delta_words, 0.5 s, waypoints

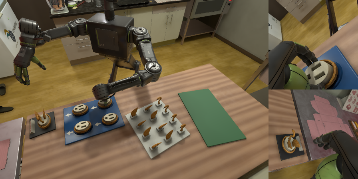R -488 477 536, 0 100 0, -30 0 -95, 96, tips 15 -12 123, 21 106 124, 4 106 125, -13 107 122, -28 104 102. L -170 676 538, -2 100 1, 34 2 -94, 44, tips 15 -16 125, 24 -75 125, 6 -75 125, -10 -43 56, -22 -42 51. Base. Camera 728, 1 73 68, 100 -2 0

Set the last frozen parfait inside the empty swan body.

R right 0 tipaway 0 L down 6 close 15t501491499i499505499m500505499r500500500l501501500 B500500500
